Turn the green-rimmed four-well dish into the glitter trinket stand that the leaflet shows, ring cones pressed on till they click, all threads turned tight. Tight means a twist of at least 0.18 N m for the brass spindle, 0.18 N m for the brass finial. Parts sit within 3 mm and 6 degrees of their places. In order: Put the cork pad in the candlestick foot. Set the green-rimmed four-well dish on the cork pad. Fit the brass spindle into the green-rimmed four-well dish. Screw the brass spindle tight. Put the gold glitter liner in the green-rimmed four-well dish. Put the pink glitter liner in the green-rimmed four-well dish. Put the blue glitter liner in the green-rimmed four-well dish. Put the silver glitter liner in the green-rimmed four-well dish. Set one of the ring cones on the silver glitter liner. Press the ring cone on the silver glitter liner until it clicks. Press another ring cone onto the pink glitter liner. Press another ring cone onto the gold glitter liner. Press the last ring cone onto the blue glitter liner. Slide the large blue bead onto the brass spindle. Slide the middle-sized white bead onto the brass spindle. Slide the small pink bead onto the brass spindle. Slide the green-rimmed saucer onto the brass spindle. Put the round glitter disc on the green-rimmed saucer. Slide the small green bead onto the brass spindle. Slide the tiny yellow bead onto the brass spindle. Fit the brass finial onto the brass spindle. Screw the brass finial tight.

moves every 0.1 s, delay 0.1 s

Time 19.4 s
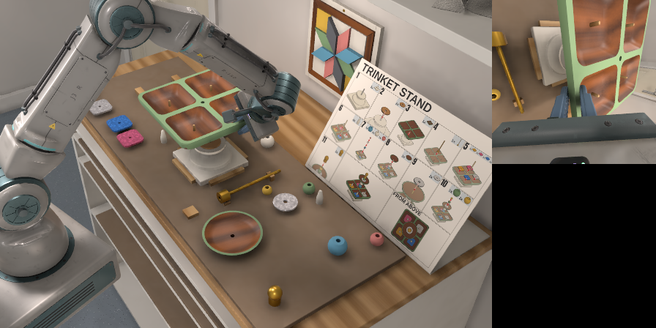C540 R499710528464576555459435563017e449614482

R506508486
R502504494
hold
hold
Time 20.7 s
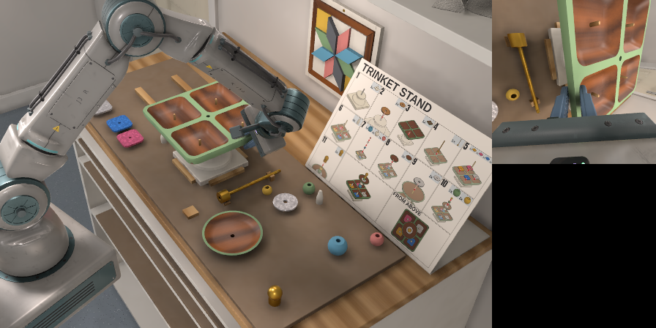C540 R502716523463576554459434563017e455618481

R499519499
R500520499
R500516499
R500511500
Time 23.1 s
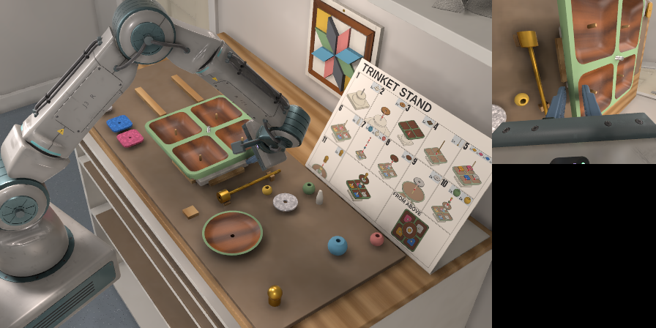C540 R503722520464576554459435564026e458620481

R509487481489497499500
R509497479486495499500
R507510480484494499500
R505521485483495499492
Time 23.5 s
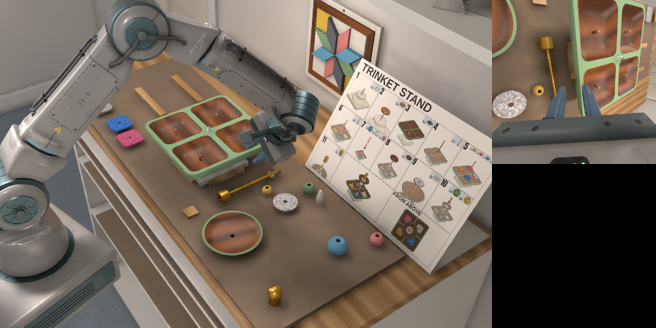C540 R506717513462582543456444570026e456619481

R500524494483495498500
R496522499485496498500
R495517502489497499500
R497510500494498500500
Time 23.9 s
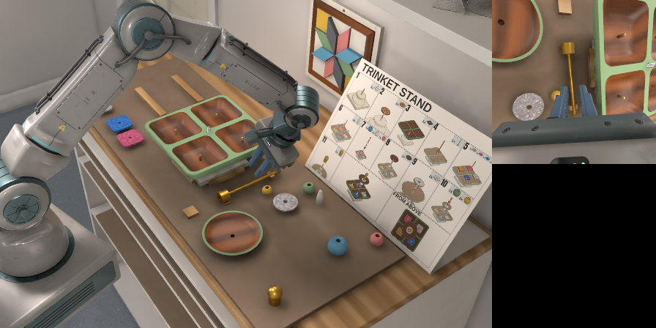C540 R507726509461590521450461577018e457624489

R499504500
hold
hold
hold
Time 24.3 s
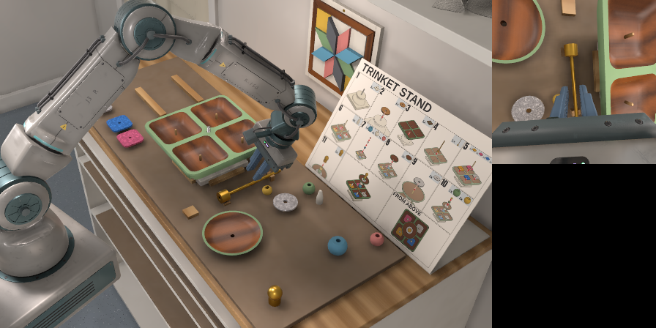C540 R506728509461591515449465578018e457625491

hold
R500501500
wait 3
R496510501499500500500e499504507
R492519503
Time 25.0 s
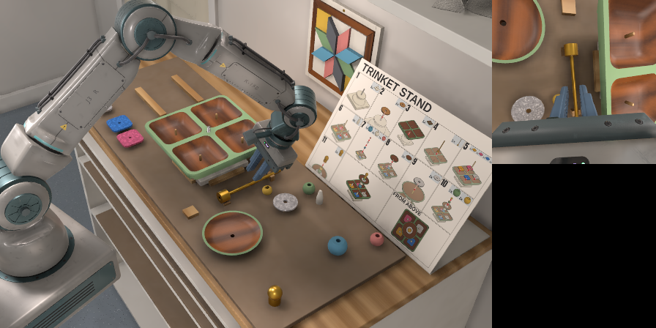C540 R506728509461591515449465578018e457625491

R488526504
R489524504500500499500
R491519502
R495513502500500500482
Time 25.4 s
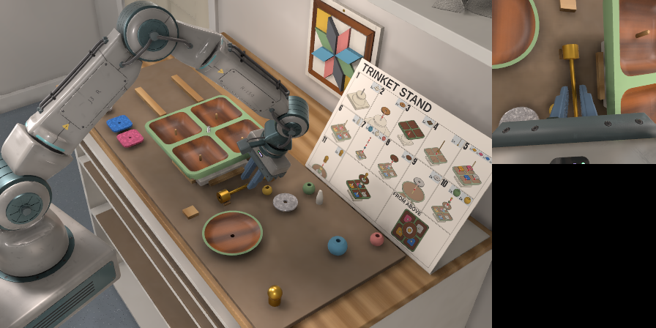C540 R502738511461591514449466579018e458628495

R498506501
hold
hold
R500499500
R503492499
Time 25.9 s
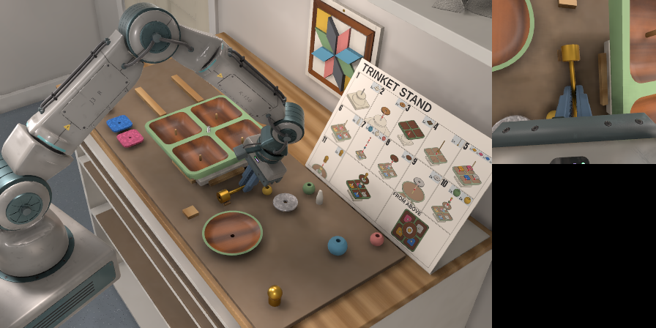C540 R501740511461591514449466579007e458629495

R507483497501499498500
R512474495503493493500
R514470494507486487500
R515466494511480483500
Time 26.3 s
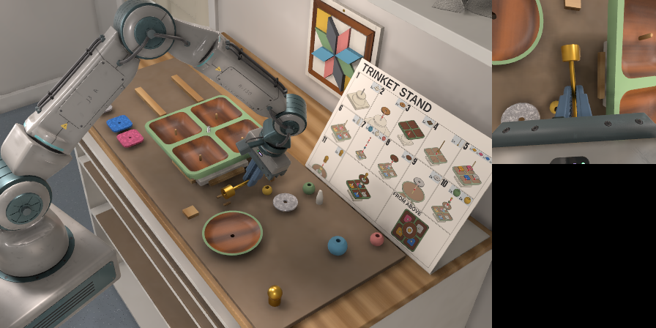C540 R504734510466593515442467575007e456626493

R514462492514477481500
R511459491517476482500
R507457492519476483500
R501457496521476486500
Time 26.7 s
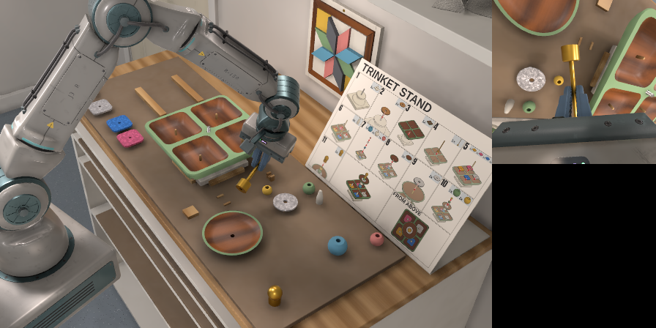C540 R509719507484595526415473546007e449613482

R493457501522476488500e482478468
R483463510523475490500
R475469520524475491500
R471477528525475494500
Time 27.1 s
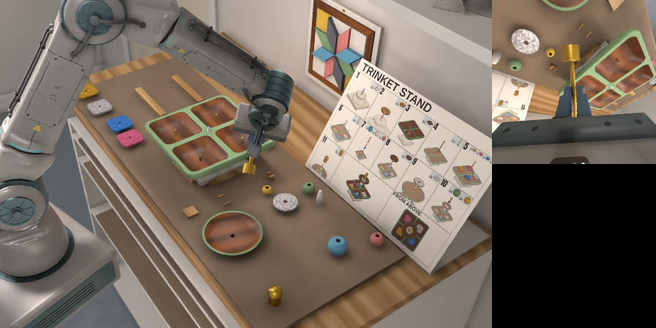C540 R504702510486584553402482502007e440603467

R469483533525476497500
R469488535525475500500
R469490536526475502500
R470490536526475505500
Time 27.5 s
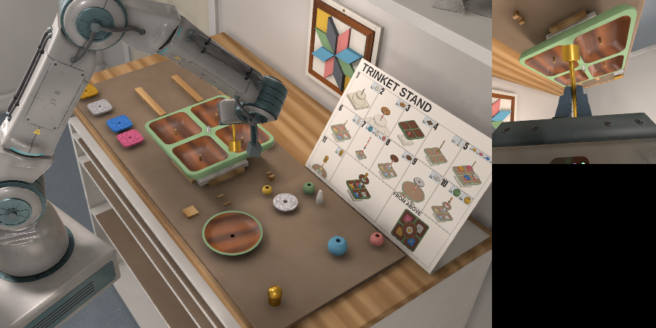C540 R492696524467562571407491464007e445605464

R471492536525476508500
R473497533522477509500
R477501528520480510500
R484506518515485508500
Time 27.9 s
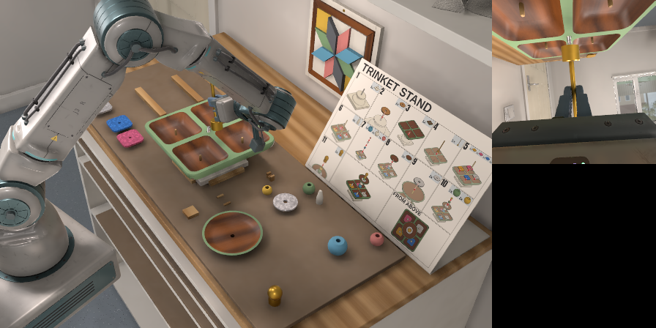C540 R482694536442538572422497438007e454612466

R491508509510490506500
R496506502504494503500
R499502500
R500500500500500500500
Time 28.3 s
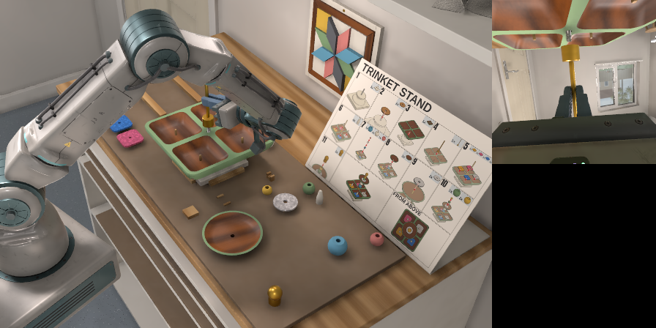C540 R479697539430525567431499428007e464622469

hold
hold
R500501500
R500503500
R500506499
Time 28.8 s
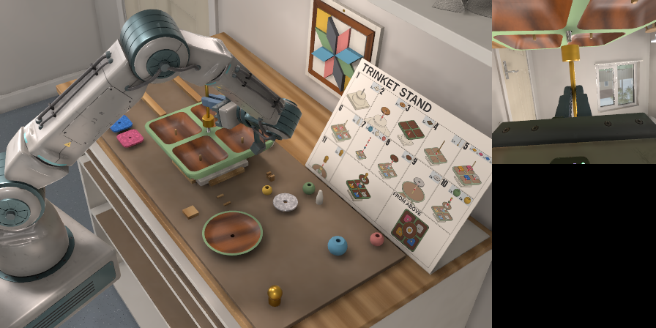C540 R479697540430525568430500428007e464622469

R500508499
R500510500
R500510500
R500507500
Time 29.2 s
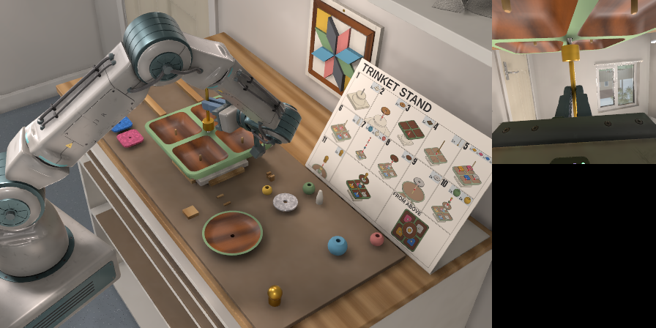C540 R479700539430524568430500428007e465624470

hold
hold
R500502500500500500529
Re499501504
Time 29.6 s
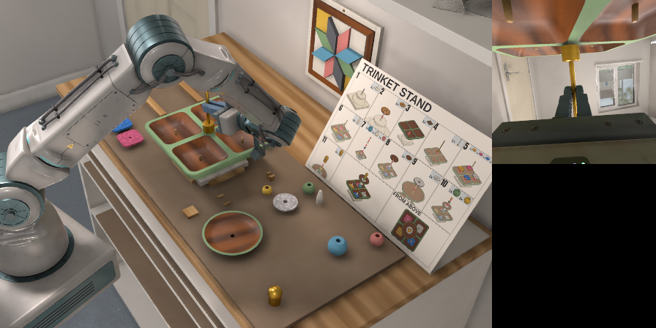C540 R479701539430524568430500428007e466625470

hold
hold
R499497499498496497500
R500495499494490493500
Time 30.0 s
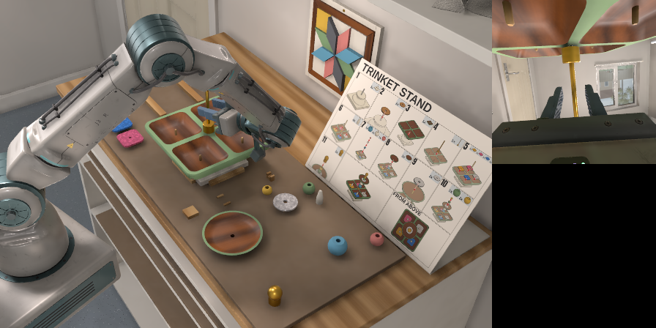C540 R479702539430524568430500428036e465625471

R499491500490481486500
R499487500487472479500
R499484499487466473500
R500483499488463469500
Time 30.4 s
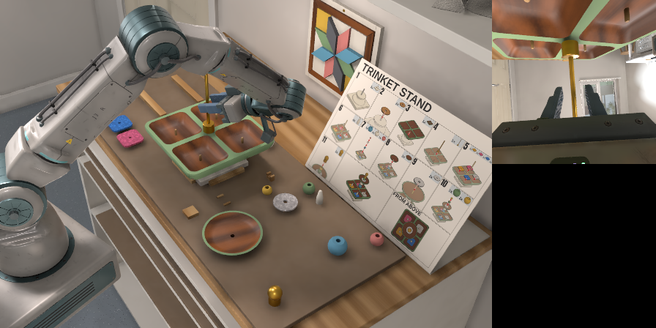C540 R479699539423544546449501414036e462622476

R500483499492462466500
R500484500497461465500
R500484499502461465500
R501485499506461466500
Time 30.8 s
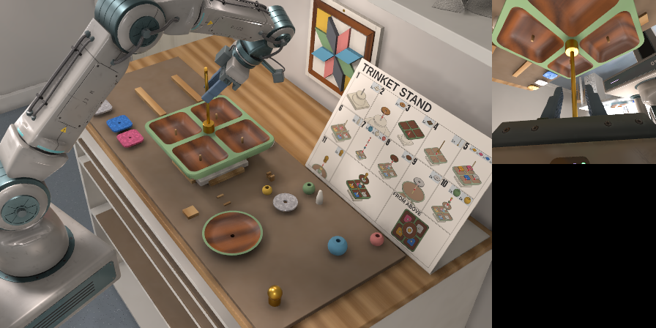C540 R479691539444583498506501400036e446613486

R502486499510463467500
R502489500513465471500
R501491500513470477500
R501494501510478484500
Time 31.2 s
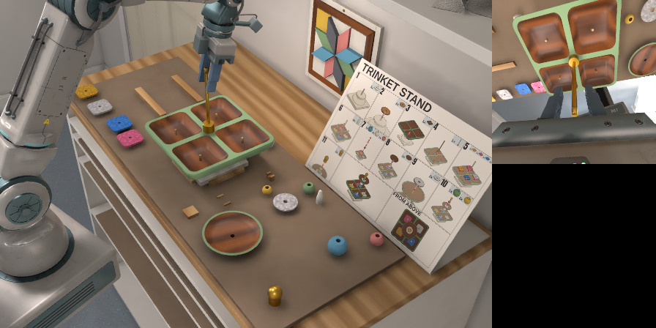C540 R480687539483598492549501413036e433603482

R500497501507487490500
hold
hold
hold
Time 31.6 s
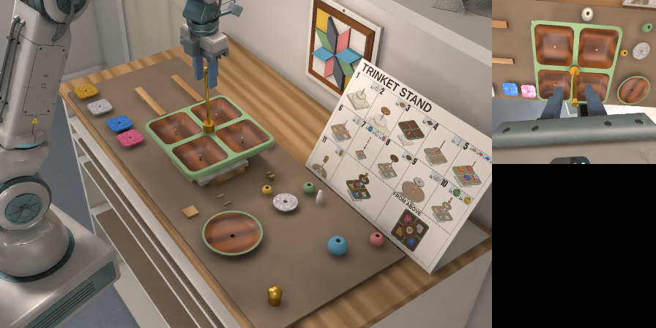C540 R480685539500600500567500426036e425598476

hold
hold
R501500499
R501500499500500500464
R501500499
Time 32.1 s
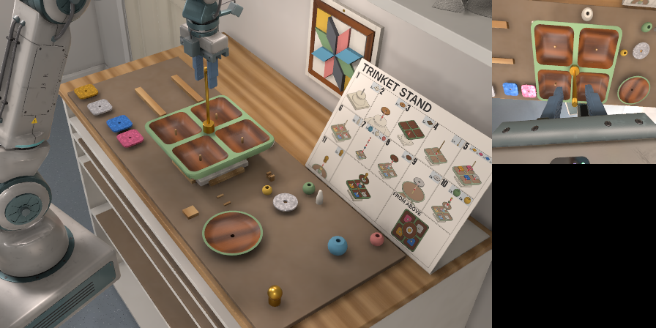C540 R480685539500600500567500426036e425598476

hold
hold
R500500500500504500500
R500501500500524500500
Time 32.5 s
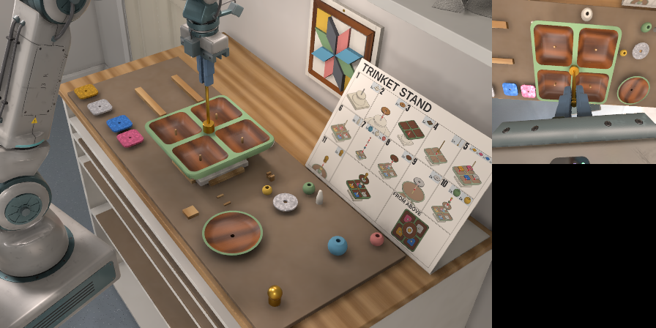C540 R480685539500600500567500426007e425598476

R500501500500547500500
R500501500500561500500
R500501500500564500500
R500501500500564500500
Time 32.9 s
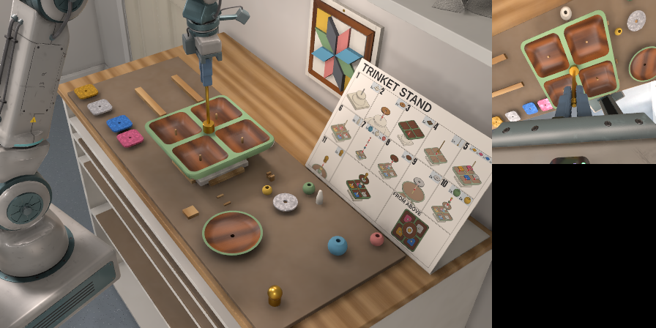C540 R480685539500600500521500402007e424598477

R501501500500564500500
R501501500500564500500
R500501500500564500500
R500501500500564500500
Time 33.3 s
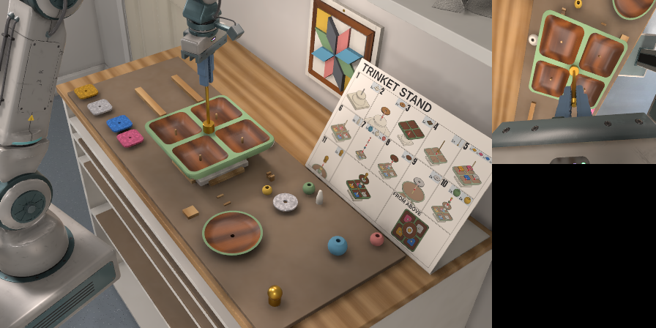C540 R480685539500600499430500429007e422598480

R500502500500564500500
R501502500500564500500
R501502500499564500500
R501502500499564500500
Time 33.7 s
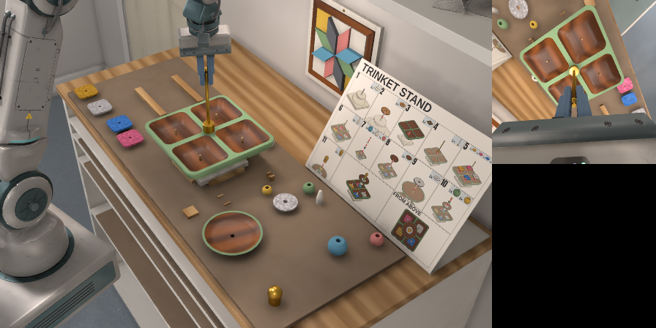C540 R480685539500600499400500498007e420598482

R501502500499564500500
R501502500499564500500
R501502500499564500500e491501509
R501502500499564500500
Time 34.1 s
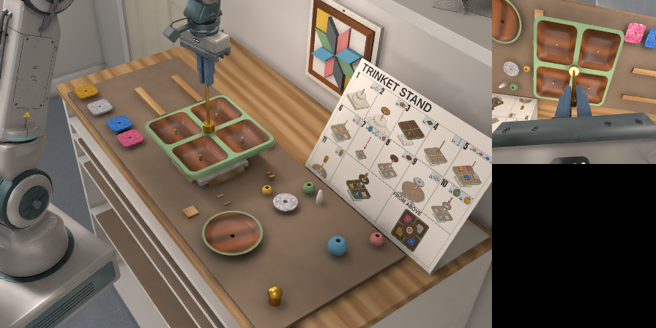C540 R480685539499600499434500576007e418599484

R500502500499564500500
R501502499499564500500
R501502499499564500500
R501502499499564500500
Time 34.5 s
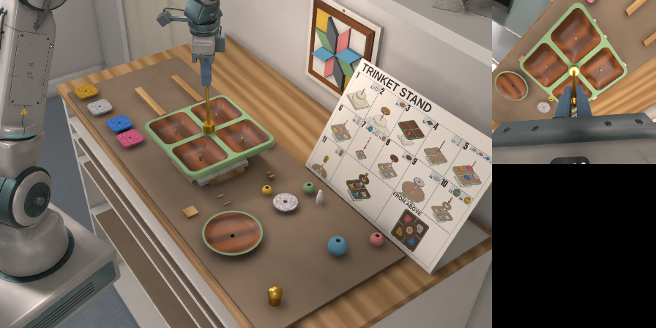C540 R480685539499600500527501596007e414599488

R500502500499564500500
R500502500499564500500
R500502500499564500500
R501502499499564500500
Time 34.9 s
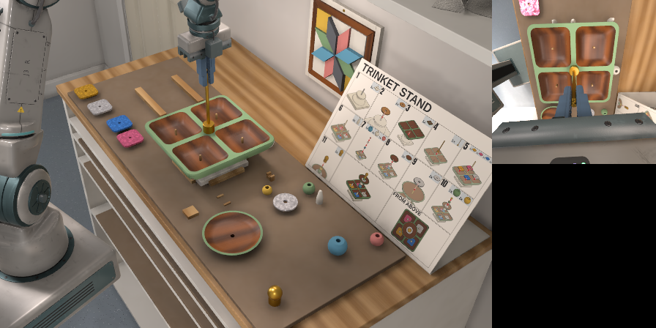C540 R480685539499600500586501550007e412600490

R501502499499564500500e489505514
R501502499499564500500
R501502500499560500500
R501502499499539500500
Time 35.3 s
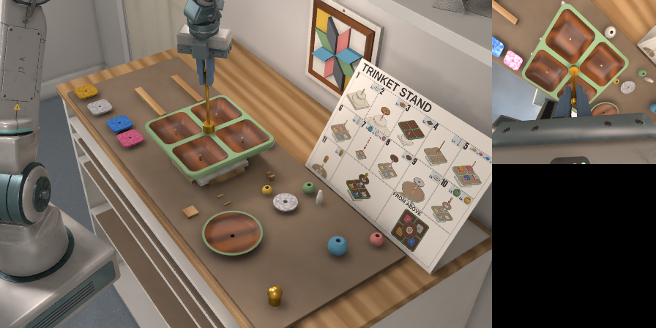C540 R480685539500600500594500466007e408601495

R501502499499517500500
hold
hold
R500502500500499500515
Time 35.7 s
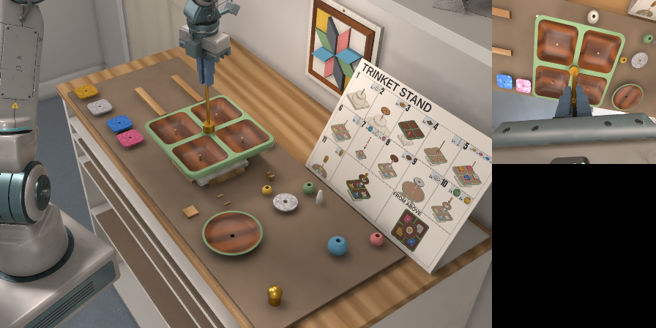C540 R480685539500600500576500435007e407602497

hold
R500501500
hold
R500500500499496500500
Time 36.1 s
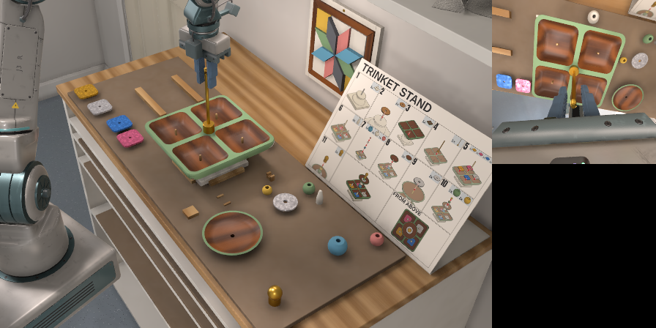C540 R480686539500600500576500436022e407602497

R500500500499476501500
R500500500500453501500
R501499499500439500500
R500499499500436500500
